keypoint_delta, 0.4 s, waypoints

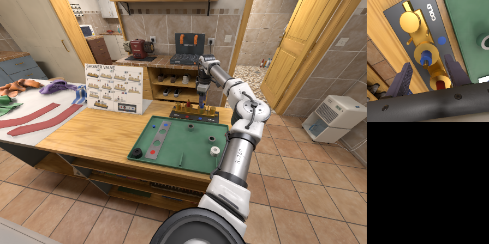R 116 402 636, 1 100 1, -39 2 -92, 58. Base. Camera 1380, 0 67 74, 100 0 0

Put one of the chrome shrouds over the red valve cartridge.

R457494422482501504517500494 B500500500
